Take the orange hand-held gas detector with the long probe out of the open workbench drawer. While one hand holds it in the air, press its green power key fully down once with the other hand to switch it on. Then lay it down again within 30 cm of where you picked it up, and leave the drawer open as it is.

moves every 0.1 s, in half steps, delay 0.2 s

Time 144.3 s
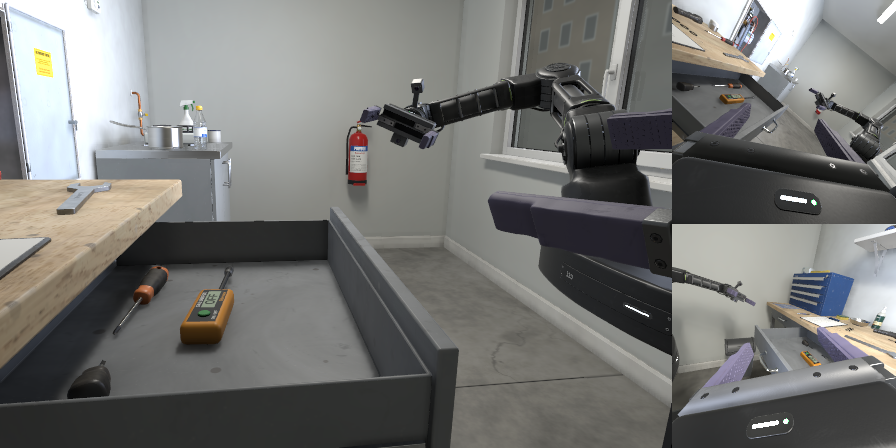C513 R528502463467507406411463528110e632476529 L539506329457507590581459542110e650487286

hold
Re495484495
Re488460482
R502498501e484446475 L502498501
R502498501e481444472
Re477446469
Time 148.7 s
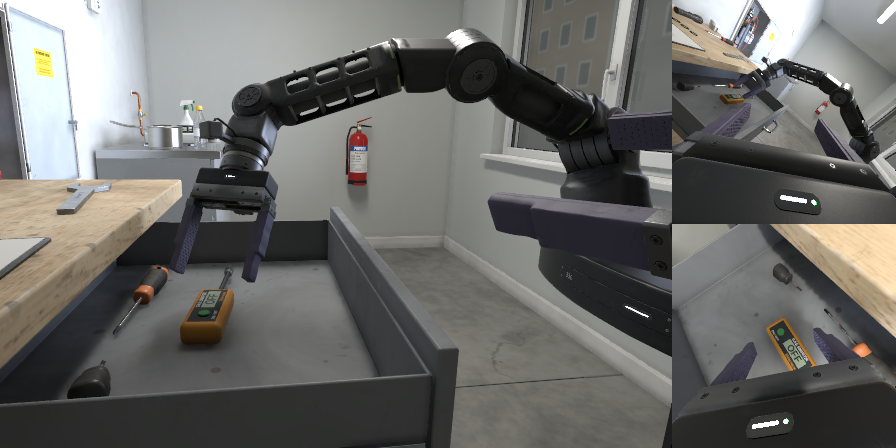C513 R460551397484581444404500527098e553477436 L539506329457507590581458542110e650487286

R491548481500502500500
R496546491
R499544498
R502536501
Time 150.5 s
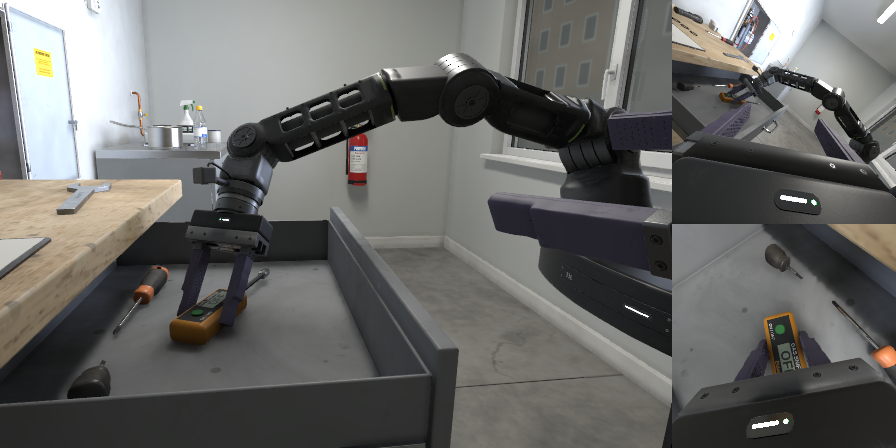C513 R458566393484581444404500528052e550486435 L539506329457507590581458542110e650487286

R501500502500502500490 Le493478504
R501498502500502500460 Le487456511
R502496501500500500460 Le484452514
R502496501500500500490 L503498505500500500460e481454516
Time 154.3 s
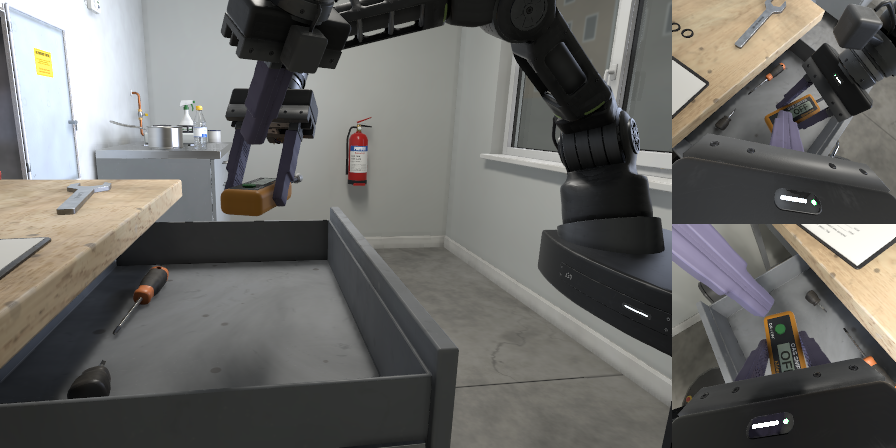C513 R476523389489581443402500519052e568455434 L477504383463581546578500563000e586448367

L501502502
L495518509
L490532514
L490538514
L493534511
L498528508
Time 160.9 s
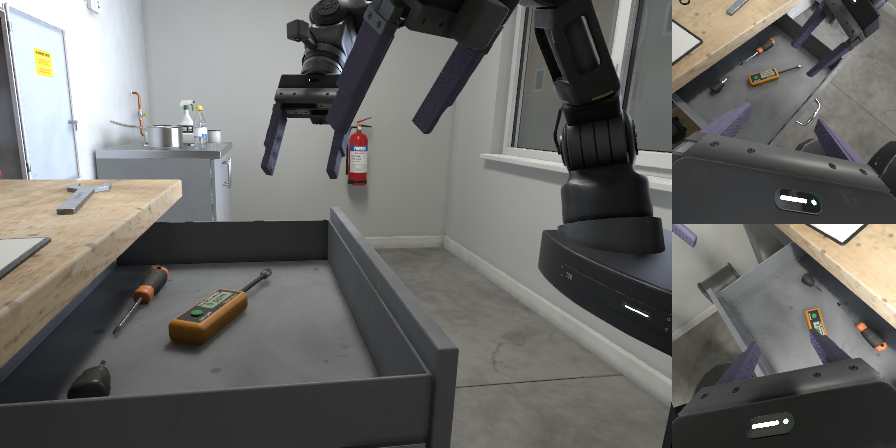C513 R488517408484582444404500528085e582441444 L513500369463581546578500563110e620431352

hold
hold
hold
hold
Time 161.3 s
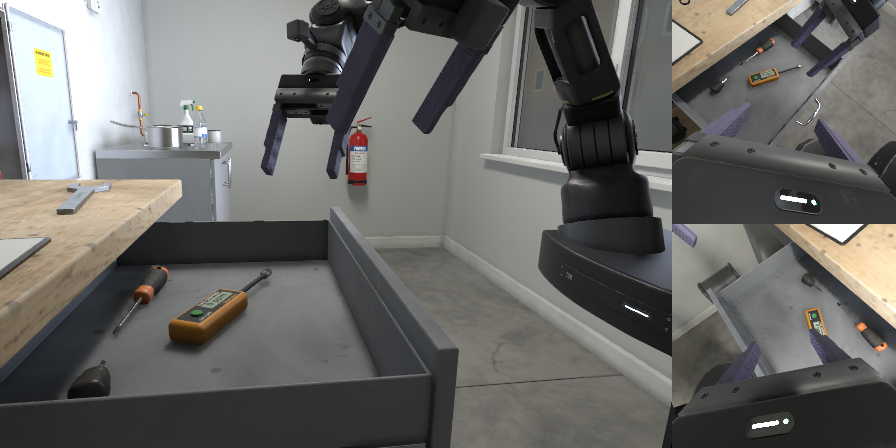C513 R488517408484582444404500528085e582441444 L513500369463581546578500563110e620431352

done
